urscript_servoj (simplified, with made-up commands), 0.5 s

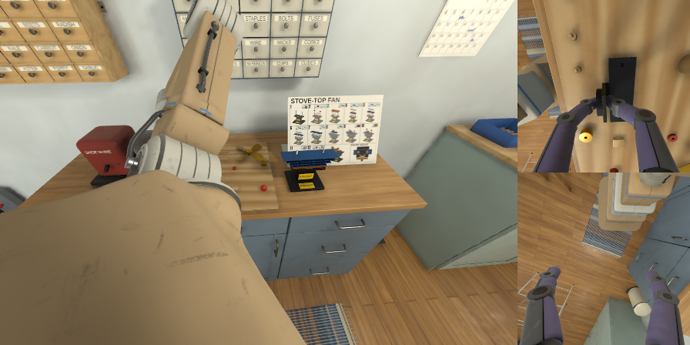R joints 134 27 -94 120 -84 41 94, 295 -181 255, 0 0 -100, 0 100 0, 126, tips 0 -74 146, 0 74 147. L joints 140 42 93 130 39 5 -14, 36 560 48, -1 0 -100, 36 93 0, 0, tips 0 9 145, 0 -6 146. Torso joints 539. Base. Head 65 42. Camera 53 78 520, 31 67 -67, 91 -42 0
right: servoj([2.3351, 0.4632, -1.6462, 2.0858, -1.4581, 0.7129, 1.6400])
right: rq_move(0)
right: set_thumb([0.000, -0.074, 0.146])
right: set_index([0.000, 0.074, 0.147])
left: servoj([2.4379, 0.7328, 1.6244, 2.2678, 0.6793, 0.0808, -0.2515])
left: rq_move(255)
left: set_thumb([0.000, 0.009, 0.145])
left: set_index([0.000, -0.006, 0.146])
set_torso([0.539])
set_base([0.000, 0.000, 0.0000])
set_head([1.1344, 0.7348])

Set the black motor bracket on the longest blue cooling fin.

right: servoj([2.3346, 0.4649, -1.6467, 2.0870, -1.4578, 0.7122, 1.6395])
left: servoj([2.5822, 0.5386, 1.3830, 2.3552, 0.7805, 0.2510, -0.2743])
left: rq_move(254)
left: set_thumb([0.000, -0.016, 0.131])
left: set_index([0.000, 0.026, 0.124])
set_base([0.000, 0.000, 0.0006])
